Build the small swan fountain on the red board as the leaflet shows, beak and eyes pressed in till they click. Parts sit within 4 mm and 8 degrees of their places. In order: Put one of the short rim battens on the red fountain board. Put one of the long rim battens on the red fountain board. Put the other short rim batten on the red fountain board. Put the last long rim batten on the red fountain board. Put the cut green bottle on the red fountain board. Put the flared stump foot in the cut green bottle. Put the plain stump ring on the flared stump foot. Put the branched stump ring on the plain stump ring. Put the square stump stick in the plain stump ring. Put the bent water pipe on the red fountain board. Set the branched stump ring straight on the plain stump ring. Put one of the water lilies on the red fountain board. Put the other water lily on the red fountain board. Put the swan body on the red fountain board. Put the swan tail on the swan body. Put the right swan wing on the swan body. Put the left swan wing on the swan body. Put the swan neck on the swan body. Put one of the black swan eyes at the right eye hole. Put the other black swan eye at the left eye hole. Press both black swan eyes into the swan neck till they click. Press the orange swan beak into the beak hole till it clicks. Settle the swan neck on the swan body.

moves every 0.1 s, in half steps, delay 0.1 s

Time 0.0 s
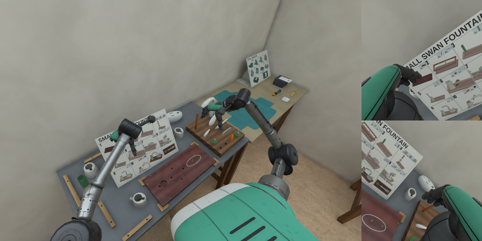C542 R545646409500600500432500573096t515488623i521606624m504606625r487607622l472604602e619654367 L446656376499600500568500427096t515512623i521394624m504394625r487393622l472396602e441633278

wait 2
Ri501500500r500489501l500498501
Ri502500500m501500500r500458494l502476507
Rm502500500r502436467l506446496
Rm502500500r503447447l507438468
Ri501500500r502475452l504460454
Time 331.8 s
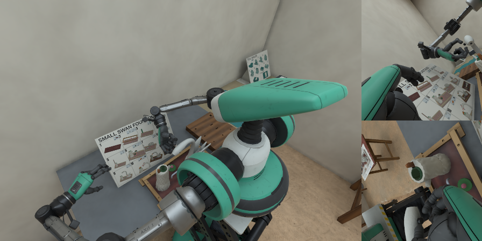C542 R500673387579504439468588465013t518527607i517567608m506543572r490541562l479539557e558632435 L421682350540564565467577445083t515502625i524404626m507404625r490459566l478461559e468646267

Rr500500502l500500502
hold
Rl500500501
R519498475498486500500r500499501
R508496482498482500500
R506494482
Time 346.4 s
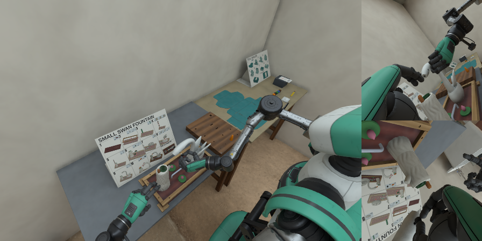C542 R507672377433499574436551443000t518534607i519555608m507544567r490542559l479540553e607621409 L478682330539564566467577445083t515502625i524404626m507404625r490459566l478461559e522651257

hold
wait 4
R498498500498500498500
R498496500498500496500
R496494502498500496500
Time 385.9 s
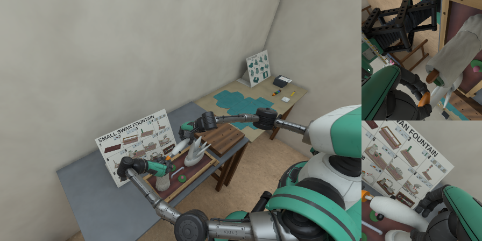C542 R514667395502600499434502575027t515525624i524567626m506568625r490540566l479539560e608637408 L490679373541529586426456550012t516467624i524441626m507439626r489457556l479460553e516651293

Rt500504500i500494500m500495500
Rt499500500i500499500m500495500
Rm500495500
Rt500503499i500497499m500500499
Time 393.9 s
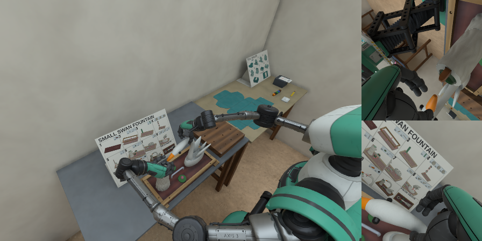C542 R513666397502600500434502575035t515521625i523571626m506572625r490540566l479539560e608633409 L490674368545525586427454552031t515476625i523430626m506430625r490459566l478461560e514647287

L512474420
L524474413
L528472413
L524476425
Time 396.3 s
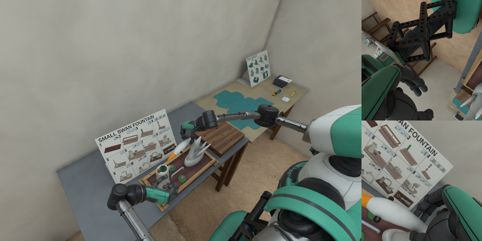C542 R515666397503600500433502574021t515522625i524559625m507558625r490540566l479540560e609634410 L496666338546525586427455552031t515476625i523430626m506430625r490459566l478461560e518639256

R500500500i498491497m499492497r500500497
R496502496i498491497r500500497l501500498
R494502494l501501498
R492502492r500500497l501501498
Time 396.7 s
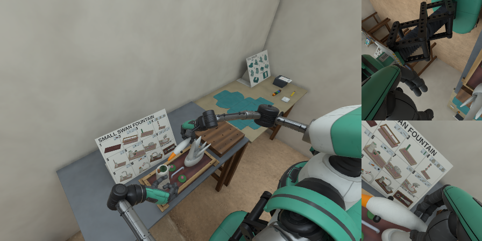C542 R515666397503600500433502574019t515524625i524558626m506557625r490540562l479540556e609634410 L496666338546525586427455552031t515476625i523430626m506430625r490459566l478461560e518639256

hold
Rr500501497l500500498
hold
Rt500517496m500493497r500501498l500500498
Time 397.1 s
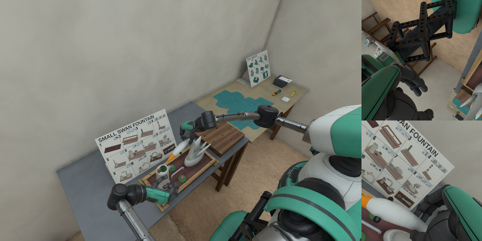C542 R514667396503600500433502574019t515524625i524558626m506557625r490540559l479541554e608634409 L496666338546525586427455552031t515476625i523430626m506430625r490459566l478461560e518639256

hold
R498500502r499501498l500501498
hold
R498500502
Rr500502499
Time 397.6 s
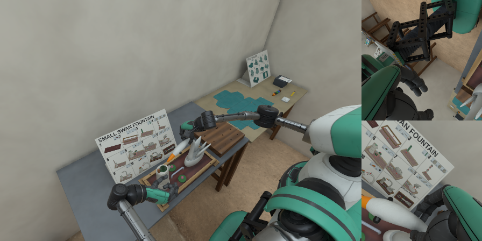C542 R514667396503600500433502574019t515524625i524558626m507557625r490541556l478541551e608634409 L496666338546525586427455552031t515476625i523430626m506430625r490459566l478461560e518639256

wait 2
Rt500509499i499496499m500497499r499500500
Rt501500500i500499500m500499500r500499500
Rt500499500i500501500m500501500
Rt500499500i500502500m500502500
Rt499499500i500503500m500503500
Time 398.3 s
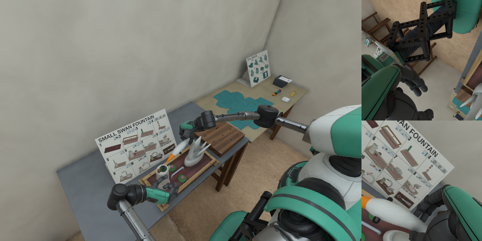C542 R514667397503600500433502574022t516521625i524559626m507558625r490542556l478541551e608634409 L496666338546525586427455552031t515476625i523430626m506430625r490459566l478461560e518639256

Rt500498500i500503500m500503500
Rt500494499i500512500m500512500r500499502l500500502
Ri500512500m500513500r500498506l500499503
Rt500497500r500499505l501498506
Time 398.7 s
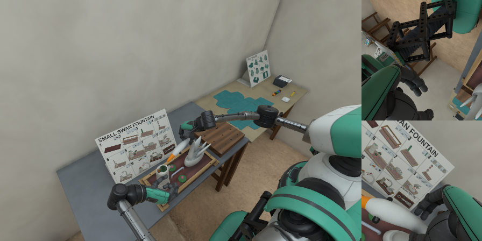C542 R514667397503600500433502574033t515518625i524566626m507565625r490541557l478541552e608634409 L496666338546525586427455552031t515476625i523430626m506430625r490459566l478461560e518639256

Rt500501500l501498505
Rt500504500r500501504l500500503
Rt500504500l500500502
Rl500500502
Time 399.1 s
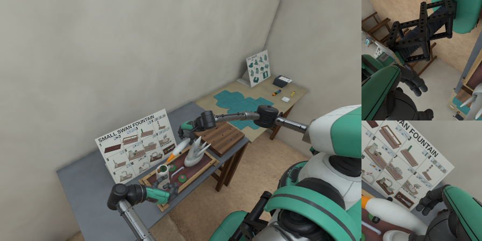C542 R514667397503600500433502574040t515518624i524573626m507573626r490541563l478540557e608634409 L496666338546525586427455552031t515476625i523430626m506430625r490459566l478461560e518639256

Rr500500502
hold
R500498500r500499501
R500484500r500499501
R500460500
R516446504
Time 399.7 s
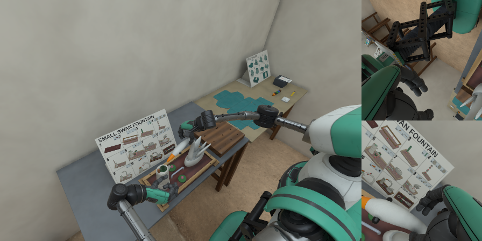C542 R514666397503600500433502574038t515520625i524573626m507573626r490540565l478539559e608633409 L496666338546525586427455552031t515476625i523430626m506430625r490459566l478461560e518639256

R544444511
R573452520e543482549
R591462526e562474560
R591470524500500498500e563478554
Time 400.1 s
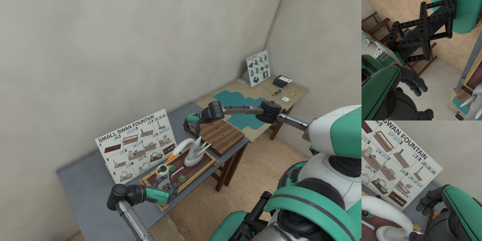C542 R522654399503600500433502574038t515520625i524573626m507573626r490540566l479539559e613630415 L495666338546524586427455552031t515476625i523430626m506430625r490459566l478461560e518639256

R579476520e557490542
R552484513
R522494505
hold
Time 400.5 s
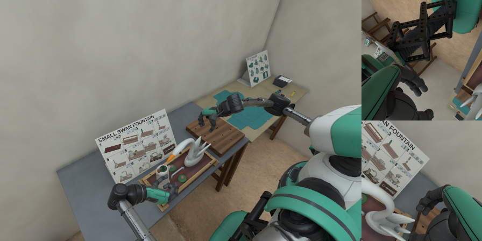C542 R538649403503600500433502574038t515520625i524573626m507573626r490540566l479539559e625627424 L496666338546525586427455552031t515476625i523430626m506430625r490459566l478461560e518639256

R500500500
hold
R490500496t500499500i500501500m499501500
R466500489
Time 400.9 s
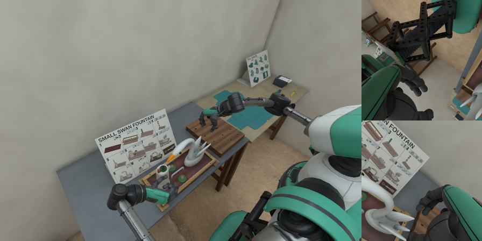C542 R539649403503600500433502574038t515520625i524573626m507573626r490540566l479539559e625627425 L496666338546525586427455552031t515476625i523430626m506430625r490459566l478461560e518639256

R441502480502498500500e455478469
R423504472e451466461
R417504470e445474451
R419508472500500504500e443488446
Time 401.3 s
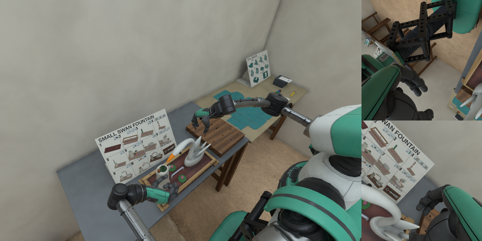C542 R527649399504600500433502574040t515519625i524574626m506574626r490540566l479539559e617623418 L496666338546525586427455552031t515476625i523430626m506430625r490459566l478461560e518639256

R439522480
R470538491
R492538498
R500518500
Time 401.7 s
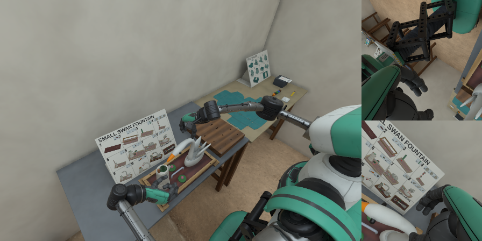C542 R515654395503600500433502574040t515519625i524574626m506574626r490540566l479539559e608623410 L495666338546525586427455552031t515476625i523430626m506430625r490459566l478461560e518639256

R502504500
hold
hold
R500518500
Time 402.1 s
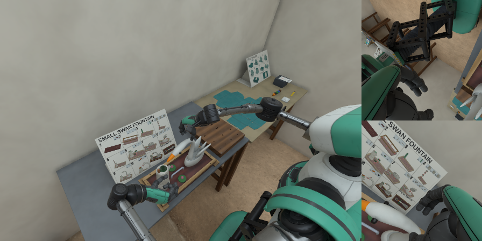C542 R515657395502600501433501574040t515519625i524574626m506574626r490540566l479539559e608624410 L496666338546525586427455552031t515476625i523430626m506430625r490459566l478461560e518639256

R500538502500498502500
R500546502
R500542500
R500526498
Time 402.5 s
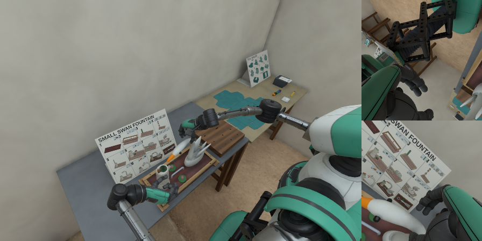C542 R514663395502600501432501573040t515519625i524574626m506574626r490540566l479539559e609628411 L496666338546525586427455552031t515476625i523430626m506430625r490459566l478461560e518639256

hold
hold
hold
Rt500506500i500493500m500494500
hold
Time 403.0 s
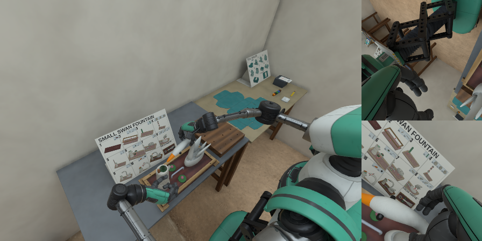C542 R514667395502600501432501573040t515519625i524574626m506574626r490540566l479539559e609629411 L496666338546525586427455552031t515476625i523430626m506430625r490459566l478461560e518639256

Ri500493500
Rt500505500i500493500m500494500
Rt500504500i500493500m500494500
Rt500505500i500493500m500494500
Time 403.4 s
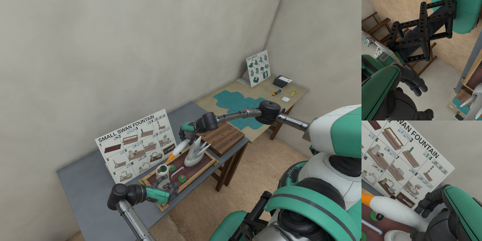C542 R514667395502600501432501573027t515525625i524566626m506567626r490540566l479539559e609629411 L496666338546525586427455552031t515476625i523430626m506430625r490459566l478461560e518639256

Rt499500500i500498499m500494500
Rm500494500
Rt500505499i499495499m500499499
Rt501512497i499493499m500498498r500500499l500500499
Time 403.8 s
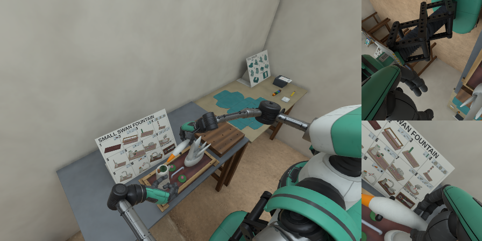C542 R514667395502600501432501573022t515525625i524563626m506561626r490540566l479539559e609629411 L496666338546525586427455552031t515476625i523430626m506430625r490459566l478461560e518639256

Rt501518496i499490498m500496497r500500497l501500497
Rt501518495i499490497m500494497
Rr500500497
Ri498489496r500500497l500500498
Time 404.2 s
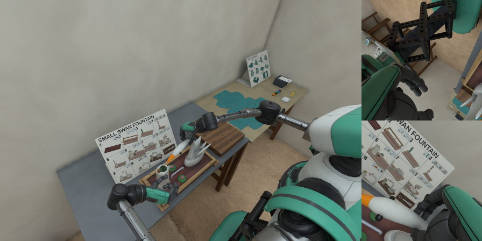C542 R514667395502600501432501573020t515527625i524562626m506561625r490540563l479539557e609629411 L496666338546525586427455552031t515476625i523430626m506430625r490459566l478461560e518639256

Rl500500498
Rr500500497l500501498
hold
R502500504500502500500r500500497l500501498
R502498510
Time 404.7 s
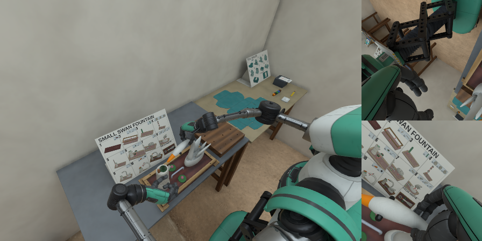C542 R514667395502600501432501573019t515527625i524562626m506561625r491540560l479540554e609629411 L496666338546525586427455552031t515476625i523430626m506430625r490459566l478461560e518639256

R504498514500502500500
R504498514t502517496r499501499l500501498
R506498512
R506498508
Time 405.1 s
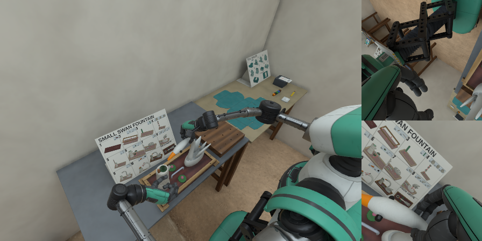C542 R515666397502600500433501574019t515527625i524561626m506561625r490540557l478541552e610629412 L496666338546525586427455552031t515476625i523430626m506430625r490459566l478461560e518639256

R504500502m500495498r500501499
R500502496
R498504490
R496502490r500502499e490492492
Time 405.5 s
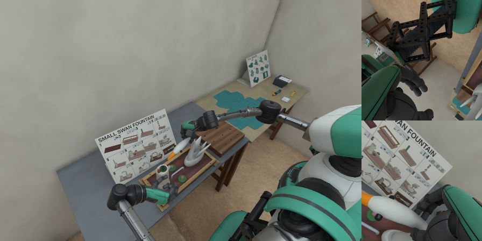C542 R515666397502600500433501574019t516527625i525562626m507561625r490541557l478542551e610630412 L496666338546525586427455552031t515476625i523430626m506430625r490459566l478461560e518639256

R494502492
hold
hold
hold
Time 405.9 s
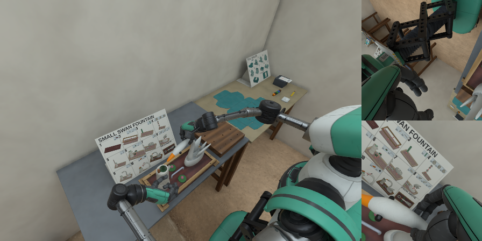C542 R514667396502600501433501574021t516526625i525562626m507561625r490543556l478542551e609629411 L496666338546525586427455552031t515476625i523430626m506430625r490459566l478461560e518639256

Rt501508498i499494498m500498499
Rt500501500i500499500m500499500
Rt500499500i500501500m500501500
Rt500499500i500502500m500502500
Rt500498500i500503500m500503500
Rt500498500i500503500m500503500
Rt500493499i499510499m500509500r500498504l500499503
Rt500495499m500509500r500499504
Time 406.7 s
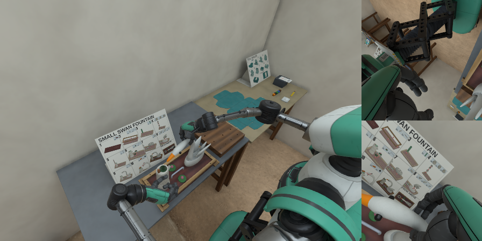C542 R514667396502600501433501574027t516523625i525566626m507564625r490543556l478542551e609629411 L496666338546525586427455552031t515476625i523430626m506430625r490459566l478461560e518639256

Rt500497499r500498507l501498506
Rt499500500i500502500
Rm500501500r500500504l500500503
Rr500500502l500500502
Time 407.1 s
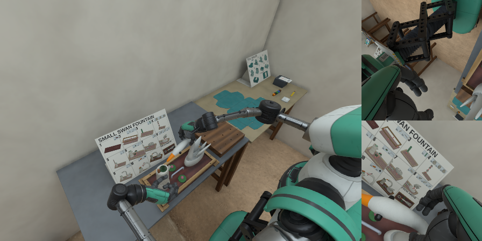C542 R514667396502600501433501574039t515519624i524574625m507573625r490541563l479539557e609629411 L496666338546525586427455552031t515476625i523430626m506430625r490459566l478461560e518639256

R500498500t500501500r500500502l500500502
hold
R500484500r500500502
R502460500l500500501
R518446504r500499501
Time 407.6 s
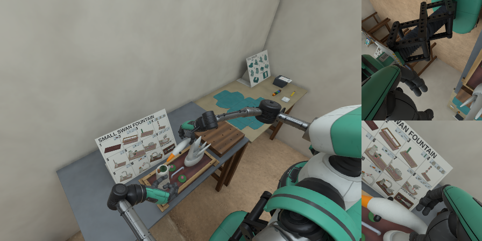C542 R514664396502600501433501574038t515520624i524573625m507573625r490541566l479539559e609628411 L496666338546525586427455552031t515476625i523430626m506430625r490459566l478461560e518639256

R546446511
R573452520
R589462524500500498500
R589472524e563492548
